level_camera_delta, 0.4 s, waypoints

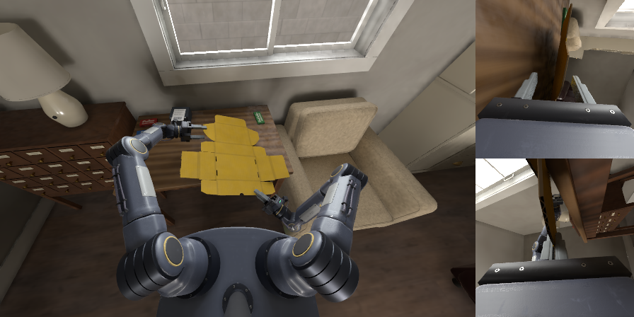R 90 729 316, -79 -25 57, -33 94 -4, 3. L -194 647 641, 90 32 28, 32 -95 6, 64. Base. Head 0 54. Camera 1505, 0 81 58, 100 0 0

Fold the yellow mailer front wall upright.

R500500500499500501497 L539512511500506500500 B500500500
